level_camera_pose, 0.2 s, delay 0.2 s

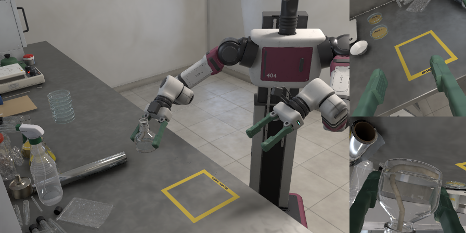R -131 600 963, -43 58 -70, 85 0 -53, 71. L 207 529 828, -82 48 -31, -35 0 94, 62. Camera 1597, -3 47 88, 100 6 0
R467650491457558430585500447071 L552632457418548469465500594062

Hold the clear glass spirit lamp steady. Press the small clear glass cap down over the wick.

R448650506437557447564500423060 L552632457418549469465500594062
